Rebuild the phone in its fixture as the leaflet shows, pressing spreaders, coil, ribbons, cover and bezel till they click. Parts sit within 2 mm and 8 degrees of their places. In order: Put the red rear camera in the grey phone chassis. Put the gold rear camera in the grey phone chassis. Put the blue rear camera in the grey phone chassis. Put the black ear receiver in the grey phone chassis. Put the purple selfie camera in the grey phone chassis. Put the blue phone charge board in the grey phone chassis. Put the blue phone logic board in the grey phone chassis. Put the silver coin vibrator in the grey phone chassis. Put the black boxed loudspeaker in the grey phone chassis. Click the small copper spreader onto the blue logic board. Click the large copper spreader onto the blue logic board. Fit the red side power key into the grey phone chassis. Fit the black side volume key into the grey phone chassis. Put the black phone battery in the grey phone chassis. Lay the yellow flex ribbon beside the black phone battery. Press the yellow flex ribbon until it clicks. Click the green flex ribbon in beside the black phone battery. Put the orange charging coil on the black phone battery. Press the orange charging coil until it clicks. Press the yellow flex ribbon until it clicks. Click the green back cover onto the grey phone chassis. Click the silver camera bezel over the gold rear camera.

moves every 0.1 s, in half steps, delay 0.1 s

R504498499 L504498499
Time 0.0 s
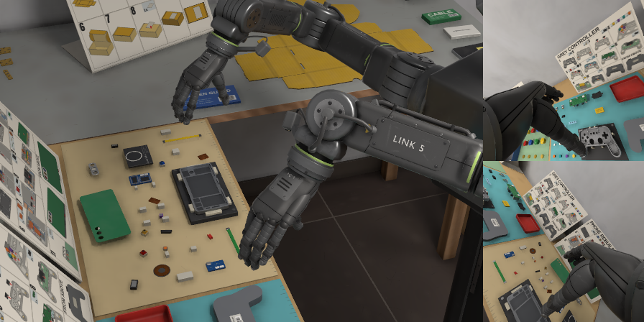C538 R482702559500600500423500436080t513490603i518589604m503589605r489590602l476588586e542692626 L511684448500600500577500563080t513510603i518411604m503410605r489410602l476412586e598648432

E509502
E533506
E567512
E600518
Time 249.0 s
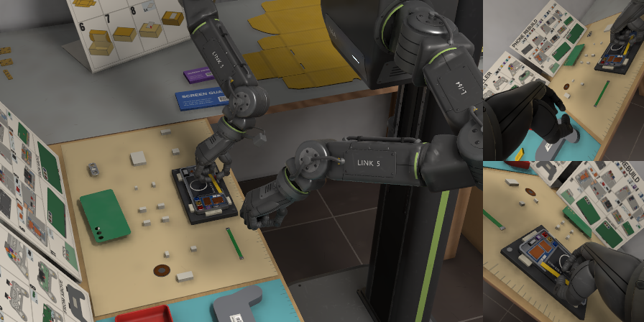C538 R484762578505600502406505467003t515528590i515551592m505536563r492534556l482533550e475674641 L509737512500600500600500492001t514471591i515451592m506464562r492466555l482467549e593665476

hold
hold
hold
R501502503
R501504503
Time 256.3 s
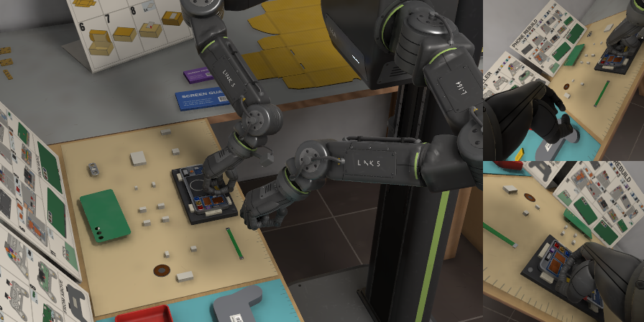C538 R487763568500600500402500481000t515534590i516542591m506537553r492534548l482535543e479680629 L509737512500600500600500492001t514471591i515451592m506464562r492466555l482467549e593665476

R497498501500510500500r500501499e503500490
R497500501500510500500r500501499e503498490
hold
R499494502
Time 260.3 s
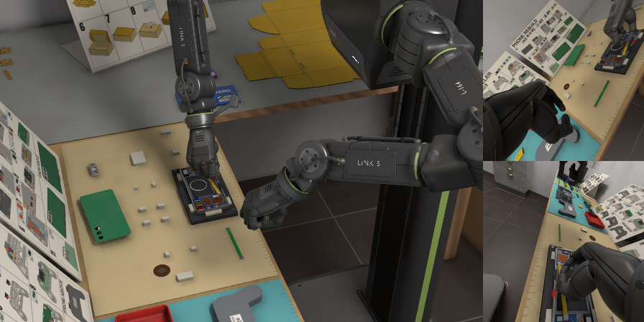C538 R486757576525597501491504400000t514534590i516542591m506538553r492536547l482535543e474656644 L509737512500600500600500492001t514471591i515451592m506464562r492466555l482467549e593665476

R504500499498462493500
R503500499498456493500e500520485
R503500499496454492500
R503508499496460492500
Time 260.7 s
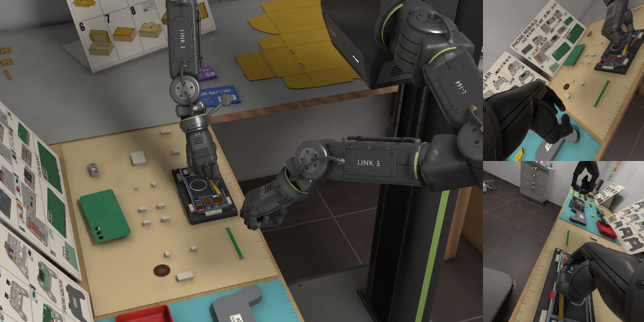C538 R487758576528596506514502401000t514534590i516542591m506538553r492536547l482535543e474658642 L509737512500600500600500492001t514471591i515451592m506464562r492466555l482467549e593665476

R502516501495468494500e500542494 Le500500500
R504520501497480497500e500538500
R503516503e499532502
R501512503500496500500e500522506
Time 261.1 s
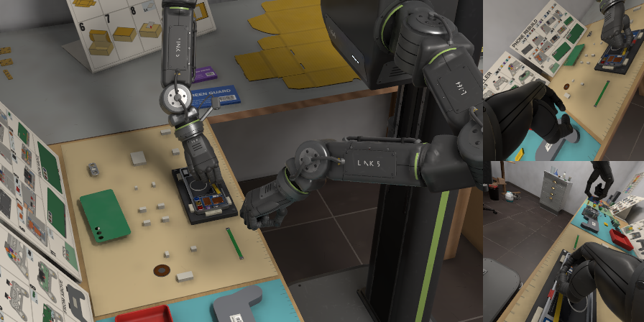C538 R487760576529595509529500404000t514534590i516542591m506538553r492536547l482535543e474664641 L509737512500600500600500492001t514471591i515451592m506464562r492466555l482467549e594665476

R501508503
R502506501
hold
hold
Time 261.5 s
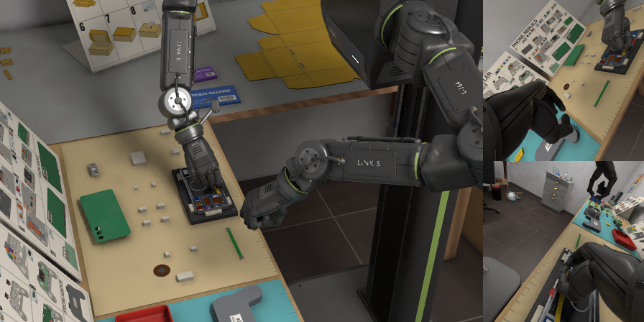C538 R487762576529595509529500404000t514534590i516542591m506538553r492536547l482535543e474666641 L509737512500600500600500492001t514471591i515451592m506464562r492466555l482467549e593665476

hold
R501502504
R499506504498500499500
R499506504e500514506
Re500512506
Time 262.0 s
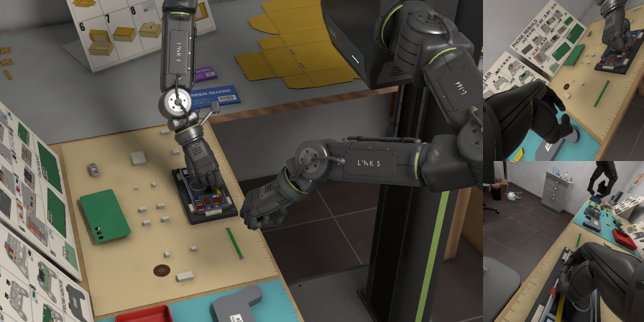C538 R487763576530595509529500404000t514534590i516542591m506538553r492536547l482535543e474667642 L509737512500600500600500492001t514471591i515451592m506464562r492466555l482467549e593665476

R499500502
R497498501
R496498501e500508506
R496500501
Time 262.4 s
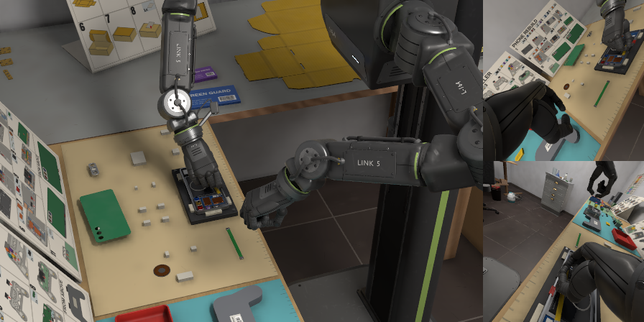C538 R486763576530595509529499404000t514534590i516542591m506538553r492536547l482535543e474668643 L509737512500600500600500492001t514471591i515451592m506464562r492466555l482467549e593665476

R497500501
hold
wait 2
R503498503
R505498504
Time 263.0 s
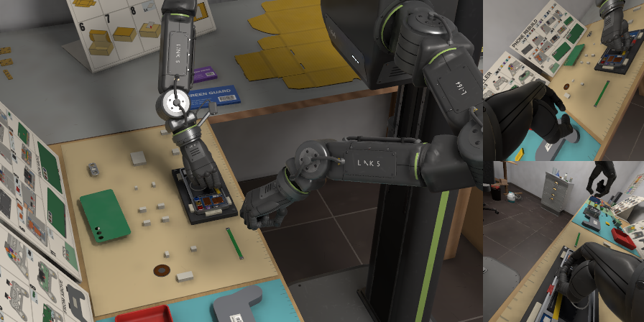C538 R486763576530595508529499404000t514534590i516542591m506538553r492536547l482535543e474668643 L509737512500600500600500492001t514471591i515451592m506464562r492466555l482467549e594665476

R507498504
R507498504
R505500504
hold
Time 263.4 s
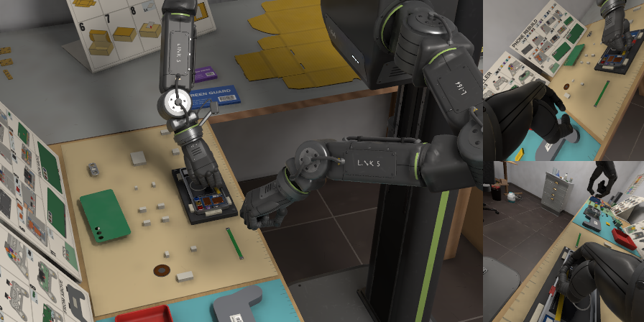C538 R487763576530595508529499404000t514534590i516542591m506538553r492536547l482535543e474668643 L509737512500600500600500492001t514471591i515451592m506464562r492466555l482467549e594665476

R502502501
hold
R500500500
R497498501
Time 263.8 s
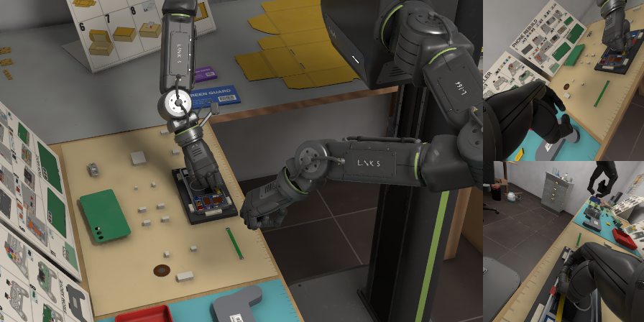C538 R487763576530595508529499404000t514534590i516542591m506538553r492536547l482535543e474669643 L509737512500600500600500492001t514471591i515451592m506464562r492466555l482467549e594665476

R496498501
R496498501
hold
hold
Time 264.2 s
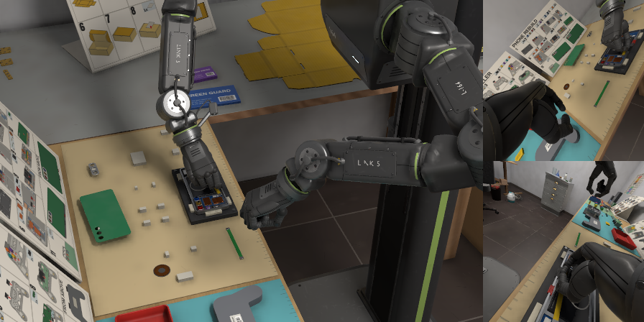C538 R486763575530595508529499404000t514534590i516542591m506538553r492536547l482535543e474669643 L509737512500600500600500492001t514471591i515451592m506464562r492466555l482467549e594665476

hold
R499498502
R497498501
hold
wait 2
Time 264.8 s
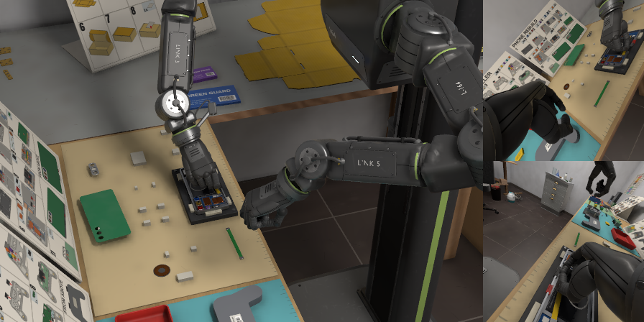C538 R485763575530595508529499404000t514534590i516542591m506538553r492536547l482535543e474669643 L509737512500600500600500492001t514471591i515451592m506464562r492466555l482467549e594665476

R499490502501500503500
R499480502501500504500
R503472499496500513500
R506470495493500523500
